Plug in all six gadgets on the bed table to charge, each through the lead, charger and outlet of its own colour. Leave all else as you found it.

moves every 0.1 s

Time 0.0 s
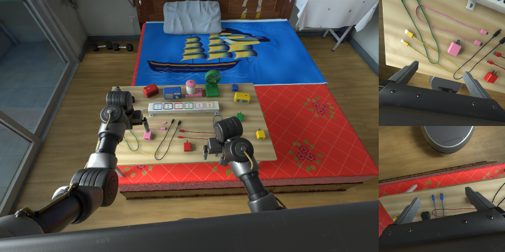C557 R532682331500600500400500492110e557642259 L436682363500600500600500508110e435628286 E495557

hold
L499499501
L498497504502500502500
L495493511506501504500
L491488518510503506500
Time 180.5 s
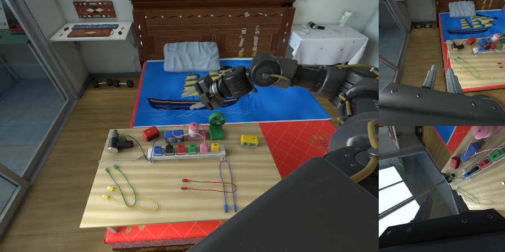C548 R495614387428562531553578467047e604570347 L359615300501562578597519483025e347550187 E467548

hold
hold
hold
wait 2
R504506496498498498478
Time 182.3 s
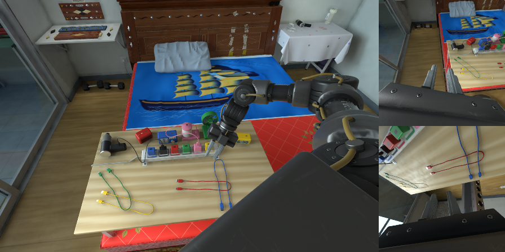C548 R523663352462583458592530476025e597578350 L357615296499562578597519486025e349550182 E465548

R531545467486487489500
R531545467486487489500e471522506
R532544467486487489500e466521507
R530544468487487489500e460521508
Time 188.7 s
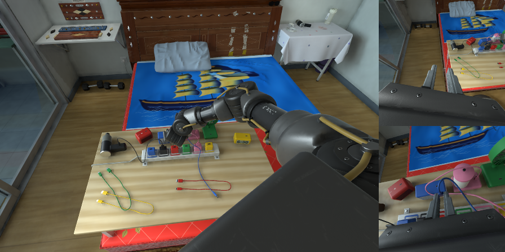C548 R482683403490575566599500514011e542591358 L357615296499562578597519486025e349550182 E465548

hold
hold
hold
hold
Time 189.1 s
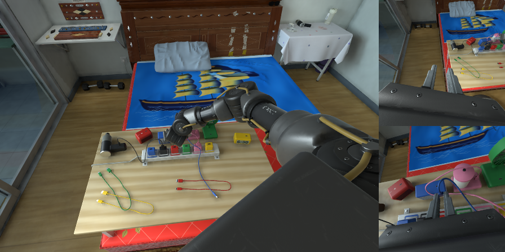C548 R482683403490575566599500514011e542591358 L357615296499562578597519486025e349550182 E465548

hold
hold
hold
hold
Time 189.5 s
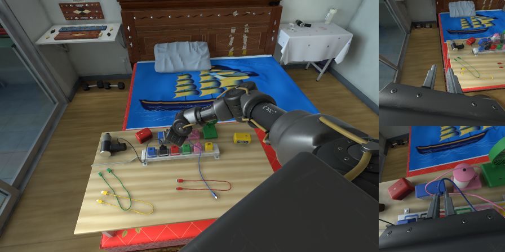C548 R482683403490575566599500514011e542591358 L357615296499562578597519486025e349550182 E465548

hold
hold
hold
hold
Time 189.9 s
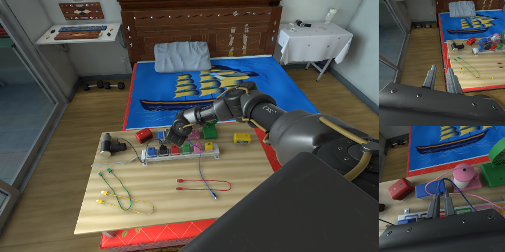C548 R482683403490575566599500514011e542591358 L357615296499562578597519486025e349550182 E465548

hold
hold
hold
hold
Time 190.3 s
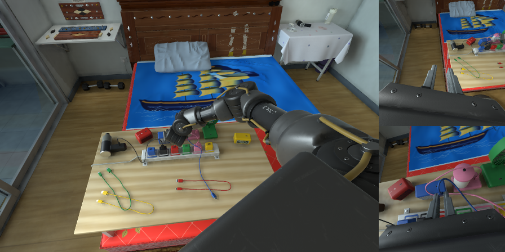C548 R482683403490575566599500514011e542591358 L357615296499562578597519486025e349550182 E465548

R496500501
R491500502
R486500502
R485500502
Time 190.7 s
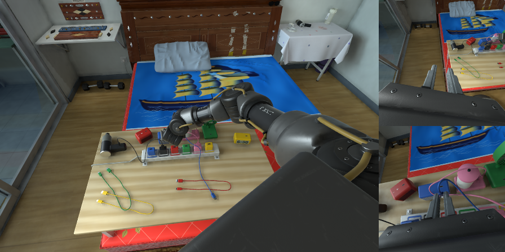C548 R478683404490575566599500514011e539592358 L357615296499562578597519486025e349550182 E465548

R488500502
R492499502
hold
R499499501
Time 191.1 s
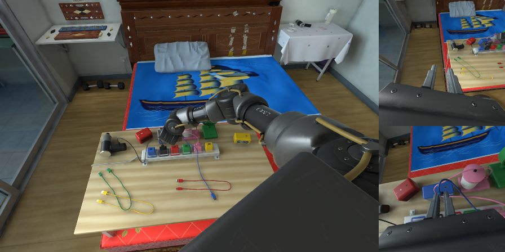C548 R475683405490575566599500514011e536592357 L357615296499562578597519486025e349550182 E465548

R500500500
hold
hold
hold
